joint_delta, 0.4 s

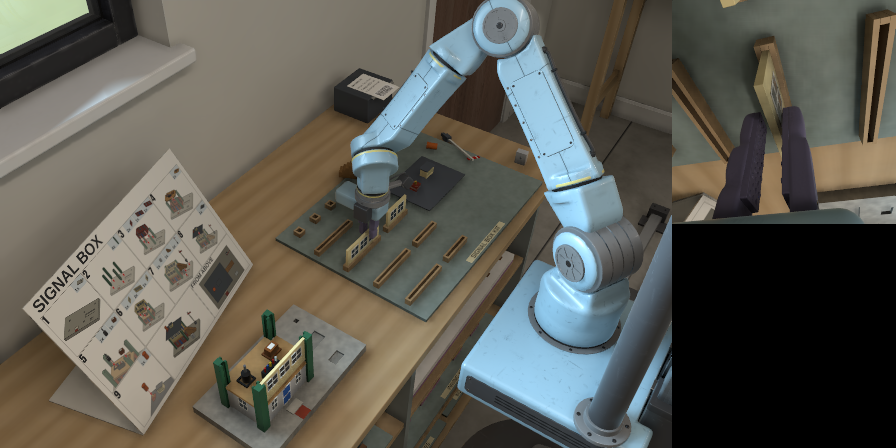R joints 27 41 43 122 -60 42 -48, 485 41 64, 0 0 -100, -100 3 0, 13. Torso joints 543. Base. Camera -74 943 1062, 43 -60 -68, -82 -58 0

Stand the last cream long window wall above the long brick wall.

R498503499494500503497500 B500500500
